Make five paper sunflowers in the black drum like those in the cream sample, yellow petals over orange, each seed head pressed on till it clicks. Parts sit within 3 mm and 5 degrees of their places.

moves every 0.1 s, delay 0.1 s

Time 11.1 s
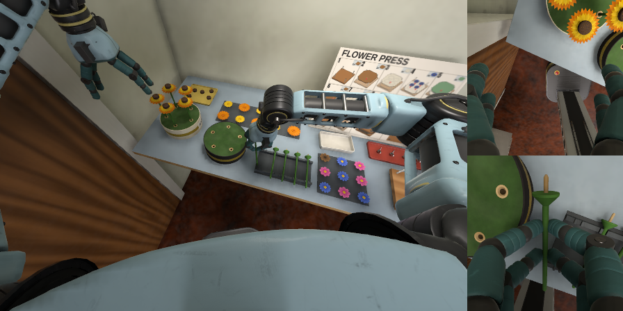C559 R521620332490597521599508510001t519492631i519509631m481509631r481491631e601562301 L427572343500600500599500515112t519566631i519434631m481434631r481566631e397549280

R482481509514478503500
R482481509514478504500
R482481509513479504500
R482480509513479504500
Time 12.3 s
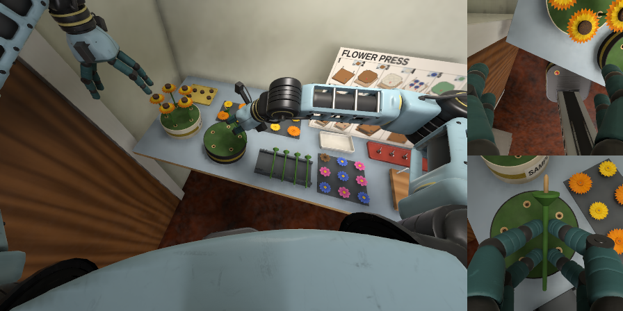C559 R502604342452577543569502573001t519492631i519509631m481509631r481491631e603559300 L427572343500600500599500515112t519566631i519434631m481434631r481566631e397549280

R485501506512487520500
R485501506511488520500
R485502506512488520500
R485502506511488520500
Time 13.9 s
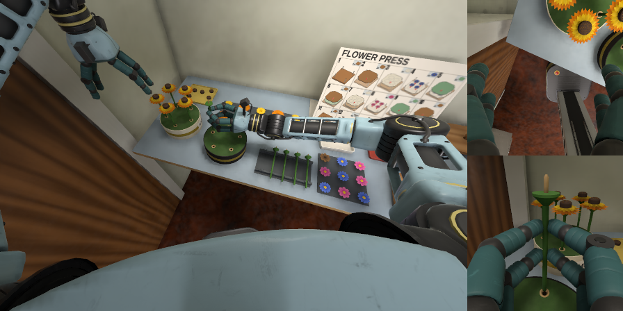C559 R483604349403500523523500597001t519492631i519509631m481508631r481491631e597574301 L427572343500600500599500515112t519566631i519434631m481434631r481566631e397549280

hold
hold
R499502499501500499500
R498504498
R498505498501499499500
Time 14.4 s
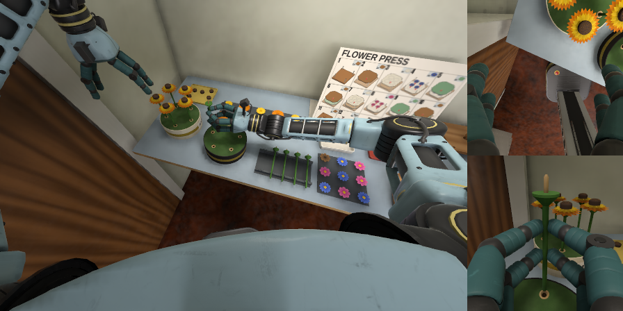C559 R482604350403499523523499597001t519492631i519509631m481508631r481491631e597574301 L427572343500600500599500515112t519566631i519434631m481434631r481566631e397549280

R498506498
R499507499
R500510499
R500513499
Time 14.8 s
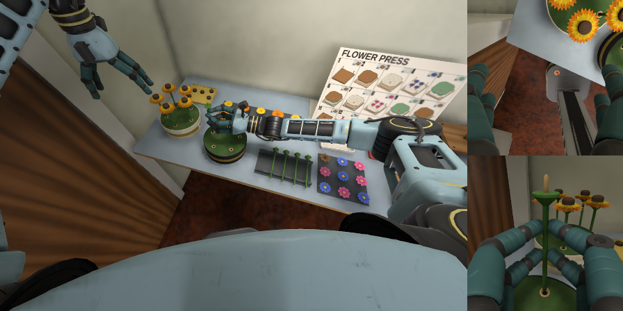C559 R482606349402500522522498598001t519492631i519509631m481508631r481491631e596575301 L427572343500600500599500515112t519566631i519434631m481434631r481566631e397549280

R500517499
R500520499
R501522499
R500520499
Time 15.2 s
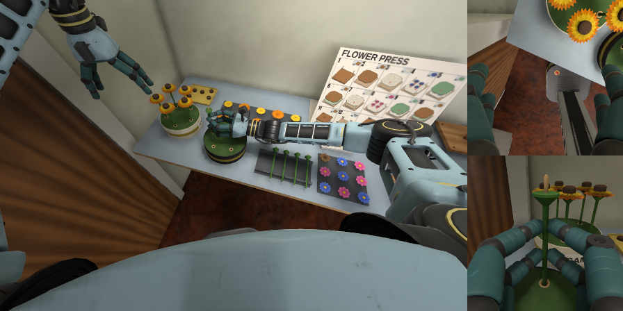C559 R482612350402500522522498598001t519492631i519509631m481508631r481491631e594577301 L427572343500600500599500515112t519566631i519434631m481434631r481566631e397549280

R500516498
R501510499
hold
hold
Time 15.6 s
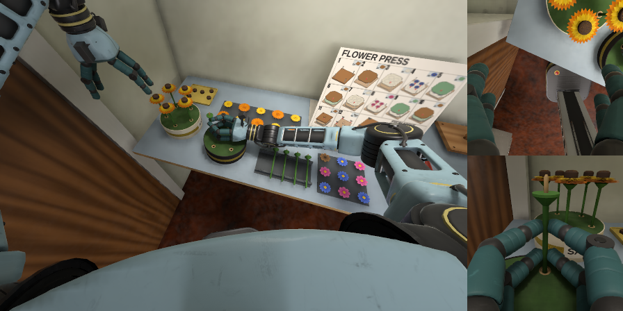C559 R482617349402500522522498598001t519492631i519509631m481508631r481491632e593580301 L427572343500600500599500515112t519566631i519434631m481434631r481566631e397549280

R500500499
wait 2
Rt500500501i500499500m500499500r500501500
R501500499t499500500i500499500m500501500r500500501
R504500498t500498500i500502500m500502500r500498500
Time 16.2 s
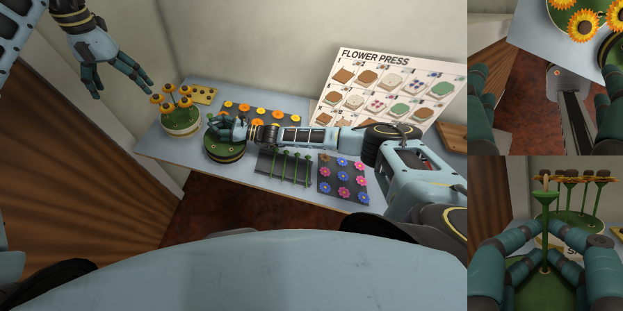C559 R482617350402500522522498598002t519491632i519510632m481509632r481490632e592580301 L427572343500600500599500515112t519566631i519434631m481434631r481566631e397549280

R509499497t500496499i500504499m500504499r500496499
R516497495500501499500t500492499i500508499m500508499r500492498
R523496494499502497500m500507500r500493500
R526495493496505493500i500505500m500505500r500496500
